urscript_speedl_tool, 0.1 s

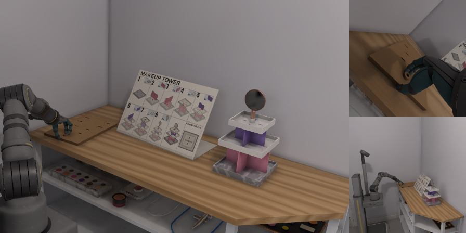R -431 717 1585, 8 98 17, 44 -19 88, 37, tips 13 15 104, 18 63 105, 4 65 105. Base. Camera 736, 2 36 93, 100 -6 0

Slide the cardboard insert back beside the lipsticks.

speedl(in_tool([0.043, 0.030, 0.005, 0.01, -0.03, 0.27]), a=5)
rq_move(185)
set_thumb([0.000, -0.037, 0.011])
set_index([-0.003, 0.010, 0.006])
set_middle([-0.004, 0.010, 0.010])
set_base([0.000, 0.000, 0.00])
